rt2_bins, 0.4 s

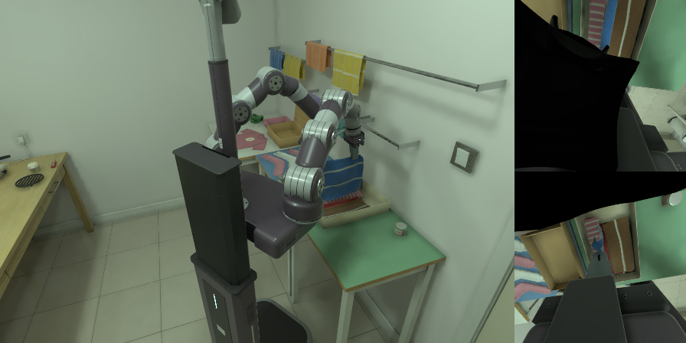R 607 -90 263, 15 -9 -98, -54 -84 -1, 2. L 456 1 265, 4 -4 -100, -54 -84 1, 2. Base. Camera -573 -630 927, 61 61 -50, 68 -73 -6

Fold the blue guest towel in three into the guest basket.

0 122 117 118 130 129 128 247 121 116 117 128 128 128 247 128 128 128
